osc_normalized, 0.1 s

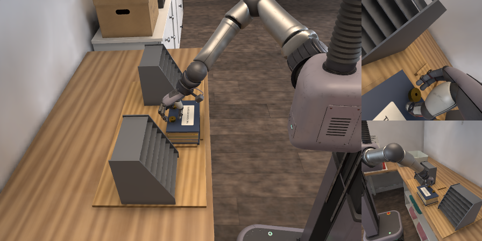R 492 -211 863, 0 0 -100, 97 23 0, 35, tips 13 15 104, 20 63 105, 6 63 105, -9 34 55. Base. Camera 291 633 1561, 15 -76 -64, -99 -15 -6

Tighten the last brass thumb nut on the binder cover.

[0.002, 0.002, -0.011, 0.000, 0.000, 0.000, 0.14, 0.000, 0.000, 0.000, 0.000, 0.000, 0.000, 0.000, 0.000, 0.000, 0.000, 0.000, 0.000, 0.000, 0.000, 0.000]
